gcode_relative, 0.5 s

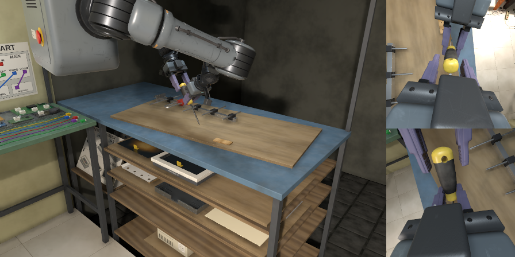R 499 132 168, 0 71 -71, 100 0 0, 28. L 500 178 218, 0 -66 -75, -100 0 0, 50. Base. Camera -255 -947 568, 54 75 -38, 81 -58 0

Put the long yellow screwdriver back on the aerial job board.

T1 G91 G1 X23.4 Y-69.4 Z-24.0 A-10.3 B-2.0 C3.6 S0.3
T2 G91 G1 X-0.5 Y30.6 Z34.9
